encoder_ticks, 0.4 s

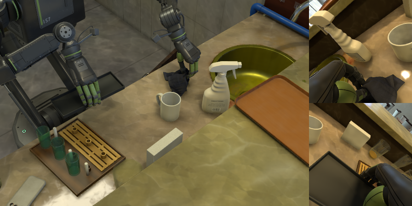R joints 83 42 -73 123 -125 101 -99, 463 -141 137, 0 0 -100, 99 -16 0, 93, tips 15 -11 123, 21 98 126, 4 96 126, -12 96 122, -28 93 108. L joints 71 45 -65 96 50 -79 50, 581 229 77, -2 0 -100, -100 -7 2, 3, tips 16 -44 124, 23 -64 124, 8 -60 126, -10 -43 56, -22 -42 51. Torso joints 258. Base. Camera 1336 -747 1153, -48 51 -71, 71 70 2
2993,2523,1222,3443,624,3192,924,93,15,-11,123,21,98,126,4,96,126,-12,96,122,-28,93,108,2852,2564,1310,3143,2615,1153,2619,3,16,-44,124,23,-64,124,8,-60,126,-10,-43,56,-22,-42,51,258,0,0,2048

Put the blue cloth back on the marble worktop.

2969,2383,1164,3363,551,3168,954,78,14,2,126,21,93,127,4,88,126,-12,95,122,-28,93,108,2824,2545,1281,3069,2589,1232,2604,0,21,-81,101,21,-52,120,4,-36,114,-11,-42,56,-22,-42,51,257,0,0,2048
